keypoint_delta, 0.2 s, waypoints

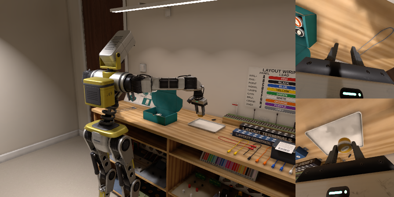R 385 542 1580, 19 97 15, -65 1 76, 43. L -144 511 1874, 18 98 7, -80 10 59, 40. Base. Camera 647, 0 26 97, 100 1 0

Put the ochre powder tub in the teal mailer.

R443493507490502510500501492 L500500500 B500500500
